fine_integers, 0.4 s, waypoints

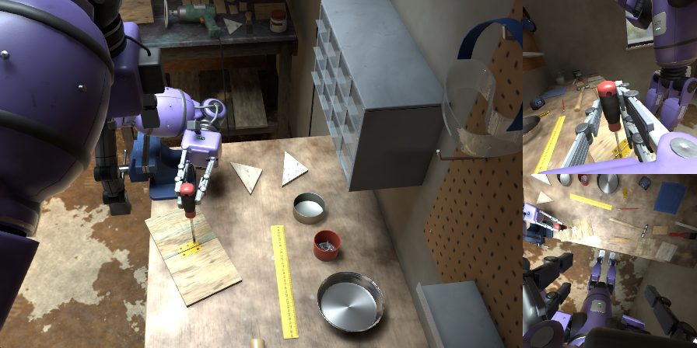R 415 4 622, 0 0 -100, 0 -100 0, 128. L 450 342 180, -25 -96 -14, -97 24 5, 31. Camera 526 -418 1042, 8 68 -73, 99 -11 0
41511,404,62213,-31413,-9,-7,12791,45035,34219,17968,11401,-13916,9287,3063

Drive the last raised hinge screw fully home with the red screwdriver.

41339,511,62342,-31419,-7,-48,12796,44217,34281,18452,15128,-11220,12857,39
